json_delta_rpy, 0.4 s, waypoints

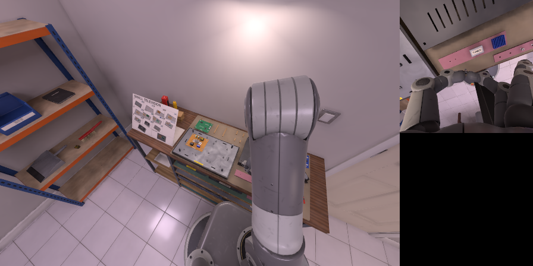R 410 58 961, 2 -5 -100, -41 -91 4, 2, tips 0 -14 158, 30 115 165, 0 11 161, -30 116 164. Base. Head 28 52. Camera 6 193 1742, 54 29 -79, 47 -88 0

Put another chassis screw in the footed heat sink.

{"arm": {"position": {"x": 24.3, "y": 103.5, "z": 0.0}, "rotation": {"roll": 0.1, "pitch": 0.3, "yaw": 25.5}, "grip": 0.00, "thumb": {"thumb_x": 0.0, "thumb_y": 1.8, "thumb_z": -1.0}, "index": {"index_x": 0.0, "index_y": 4.4, "index_z": -3.8}, "middle": {"middle_x": 0.0, "middle_y": -1.4, "middle_z": -1.9}, "ring": {"ring_x": 0.0, "ring_y": -0.3, "ring_z": 0.3}}, "base": {"forward": 0.0, "left": 0.0, "turn_left": 0.1}, "head": {"pan": -0.1, "tilt": 0.0}}
